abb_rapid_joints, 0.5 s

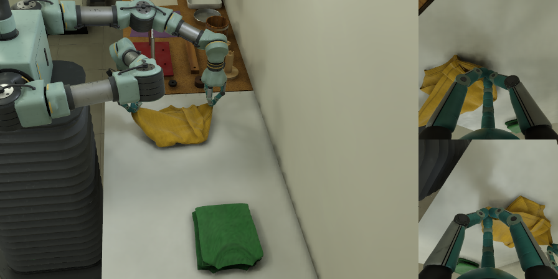R joints 93 -6 -105 104 -122 93 -112, 353 106 899, 5 -4 -100, 96 27 4, 1, tips 0 -7 148, 7 5 148, -8 4 147. L joints 88 12 -114 41 -91 84 0, 661 152 871, 0 -11 -99, 100 1 -1, 0, tips 0 2 147, 8 -4 149, -7 -5 148. Torso joints 380. Base. Camera 380 -1145 1995, 15 69 -71, 99 -15 6
T_ROB_R: MoveAbsJ [92.6,-6.4,-105.1,104.3,-121.6,92.8,-112.2], vmax, fine, tool0;
T_ROB_R: g_MoveTo 0.7;
T_ROB_R: Set_thumb [0.0,-7.3,148.0];
T_ROB_R: Set_index [7.4,4.6,148.1];
T_ROB_R: Set_middle [-8.2,4.0,147.3];
T_ROB_L: MoveAbsJ [88.3,12.4,-113.7,40.8,-90.7,83.8,0.4], vmax, fine, tool0;
T_ROB_L: g_MoveTo 0.0;
T_ROB_L: Set_thumb [0.0,2.3,146.7];
T_ROB_L: Set_index [8.1,-3.5,148.7];
T_ROB_L: Set_middle [-7.4,-4.7,147.7];
Set_torso [379.9];
Set_base [0.0,0.0,0.0];

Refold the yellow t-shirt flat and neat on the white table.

T_ROB_R: g_MoveTo 16.0;
T_ROB_R: Set_thumb [0.0,12.6,136.3];
T_ROB_R: Set_index [-16.7,-9.6,131.2];
T_ROB_R: Set_middle [13.9,-8.2,131.7];
T_ROB_L: MoveAbsJ [82.7,9.2,-113.3,27.7,-88.4,87.5,-10.5], vmax, fine, tool0;
T_ROB_L: g_MoveTo 19.7;
T_ROB_L: Set_thumb [0.0,-14.4,136.5];
T_ROB_L: Set_index [-17.9,10.3,129.7];
T_ROB_L: Set_middle [16.0,9.1,130.9];
Set_base [0.0,-0.1,0.0];
